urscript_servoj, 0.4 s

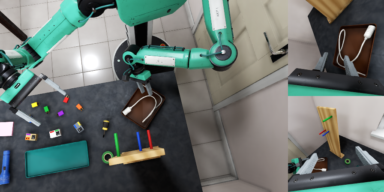R joints 8 60 46 118 -80 88 -14, 459 -484 482, 74 51 -45, 58 -81 4, 110. L joints 84 -11 -109 109 44 -104 -116, 431 -144 150, 69 8 -72, -60 -50 -63, 46. Torso joints 665. Camera 669 -240 1092, -23 8 -97, 34 94 0
servoj([0.1412, 1.0476, 0.7960, 2.0661, -1.4007, 1.5406, -0.2511]) # right
rq_move(0) # right
servoj([1.4672, -0.1887, -1.8954, 1.8952, 0.7754, -1.8067, -2.0246]) # left
rq_move(147) # left
set_torso([0.665])

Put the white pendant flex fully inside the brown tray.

servoj([0.1434, 1.0518, 0.7939, 2.0650, -1.3994, 1.5395, -0.2488]) # right
servoj([1.5249, -0.2048, -1.8507, 1.9357, 0.8490, -1.8455, -2.0029]) # left
set_torso([0.664])
